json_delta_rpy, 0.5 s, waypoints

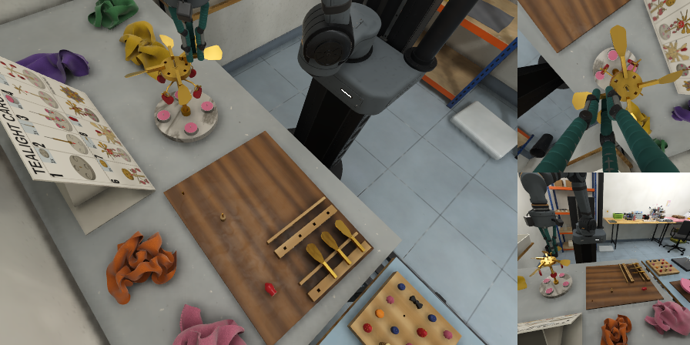R 429 -183 231, 1 0 -100, 99 14 1, 14. Base. Camera 708 310 700, -35 -29 -89, -75 66 8

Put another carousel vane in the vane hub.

{"arm": {"position": {"x": -0.3, "y": -1.4, "z": -9.0}, "rotation": {"roll": 0.0, "pitch": 0.4, "yaw": 0.0}, "grip": 0.07}, "base": {"forward": 0.0, "left": -0.1, "turn_left": 0.0}}
